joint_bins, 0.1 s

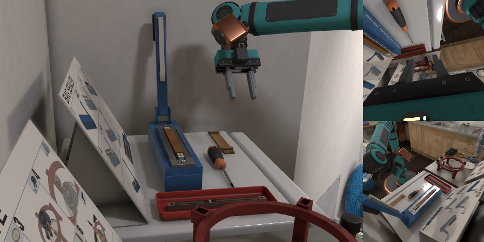R joints 47 0 97 32 107 -126, 489 -296 188, 10 63 -77, -99 15 0, 45. Camera 975 570 429, -33 -89 -31, -94 34 2

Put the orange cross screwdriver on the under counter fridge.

done
